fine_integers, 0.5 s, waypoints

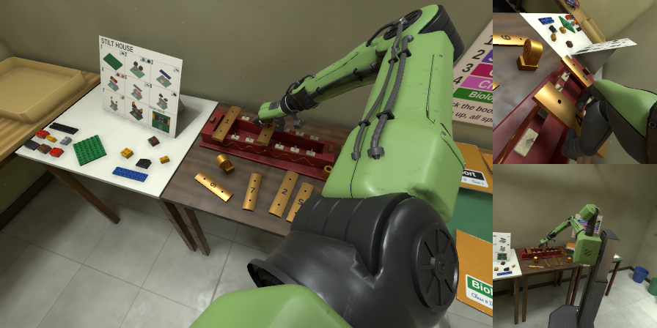R 456 -538 101, 9 -21 -97, 91 41 -1, 21, tips 19 22 107, 19 71 108, 6 45 63, -10 43 55. Base. Head -46 53. Camera 102 -55 670, 42 -43 -80, -72 -70 0
45569,-53830,10110,15943,24714,-1954,2148,1869,2154,10736,1863,7120,10798,604,4484,6310,-1008,4276,5535,0,0,0,-8009,9206

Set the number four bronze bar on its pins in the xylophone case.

45622,-53813,8470,15928,24693,-1930,656,1991,4252,9839,2062,5249,9876,605,4462,6353,-1003,4192,5596,5,0,-2,-8009,9206
